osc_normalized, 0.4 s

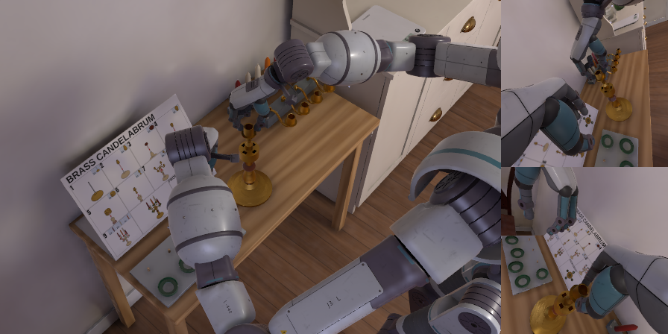R 654 99 279, -1 0 -100, 79 61 -1, 14, tips 22 33 153, 24 79 155, 9 56 87. L 616 291 309, 0 -1 -100, -65 76 0, 44, tips 21 -26 153, 30 -90 154, 6 -90 154. Base. Camera -68 888 1485, 41 -45 -79, -75 -67 -1

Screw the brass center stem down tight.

[0.000, 0.000, 0.000, 0.000, 0.000, 0.000, 0.84, -0.118, 0.041, 0.001, 0.107, -0.040, 0.001, 0.000, 0.000, 0.000, 0.000, 0.000, 0.000, 0.000, 0.000, 0.000, 0.26, 0.000, 0.000, 0.000, 0.000, 0.000, 0.000, 0.000, 0.000, 0.000, 0.000, 0.000, 0.000]
